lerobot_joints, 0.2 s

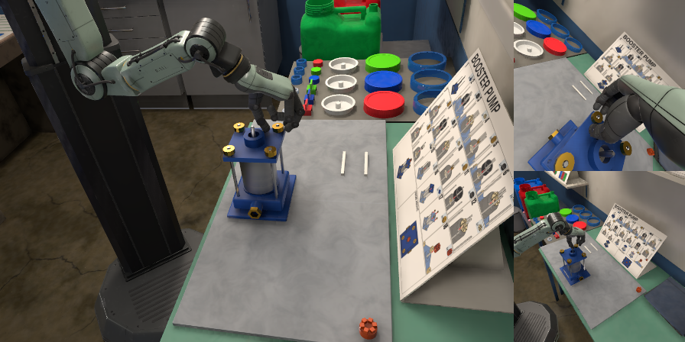R joints -38 1 112 16 -80 -24, 413 349 1005, 0 0 -100, 44 90 0, 32, tips 19 31 149, 31 81 150, 8 82 150, -13 48 80. Torso joints 825. Base. Camera 1186 -53 1548, -73 31 -61, 48 87 -13
{"j1.pos": -37.7, "j2.pos": 1.3, "j3.pos": 112.1, "j4.pos": 15.8, "j5.pos": -79.7, "j6.pos": -24.1, "grip.pos": 28, "thumb_x.pos": 19.0, "thumb_y.pos": 30.6, "thumb_z.pos": 148.5, "index_x.pos": 30.9, "index_y.pos": 81.2, "index_z.pos": 150.1, "middle_x.pos": 8.1, "middle_y.pos": 82.0, "middle_z.pos": 149.8, "ring_x.pos": -13.4, "ring_y.pos": 48.2, "ring_z.pos": 79.8, "t1.pos": 824.8, "forward.pos": 0.0, "left.pos": 0.0, "turn_left.pos": 0.0}

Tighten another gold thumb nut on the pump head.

{"j1.pos": -38.1, "j2.pos": 1.0, "j3.pos": 112.5, "j4.pos": 14.7, "j5.pos": -79.3, "j6.pos": -22.4, "grip.pos": 16, "thumb_x.pos": 19.0, "thumb_y.pos": 38.6, "thumb_z.pos": 148.5, "index_x.pos": 30.9, "index_y.pos": 73.2, "index_z.pos": 150.1, "middle_x.pos": 8.1, "middle_y.pos": 74.0, "middle_z.pos": 149.8, "ring_x.pos": -13.4, "ring_y.pos": 48.2, "ring_z.pos": 79.9, "t1.pos": 824.8, "forward.pos": 0.0, "left.pos": 0.0, "turn_left.pos": 0.0}
